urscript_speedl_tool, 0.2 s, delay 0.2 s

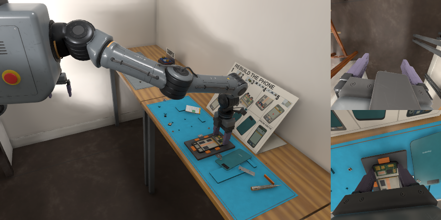R 280 717 873, 0 100 0, 43 0 -91, 65. L -566 679 1167, 0 100 0, 98 0 18, 94. Base. Camera 1572, 2 55 84, 100 -3 0

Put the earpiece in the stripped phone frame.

speedl(in_tool([-0.101, 0.131, -0.023, -0.10, -0.04, -1.02]), a=5) # right
rq_move(187) # right
speedl(in_tool([0.000, 0.000, 0.000, 0.00, 0.00, 0.00]), a=5) # left
rq_move(0) # left
set_base([0.000, 0.000, 0.00])
